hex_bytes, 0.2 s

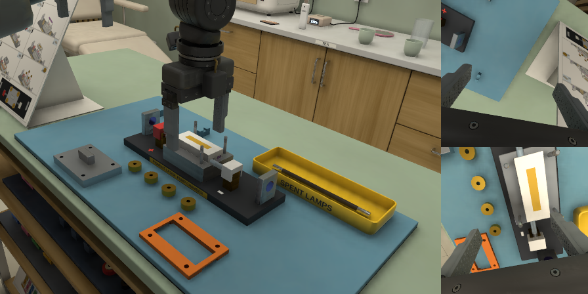R -19 291 582, 0 100 1, 70 -1 71, 92. L -260 160 809, 0 100 0, -87 0 49, 110. Camera 1258, 3 48 88, 100 -7 0

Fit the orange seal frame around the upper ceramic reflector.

671639881800800800293801800800800800800000
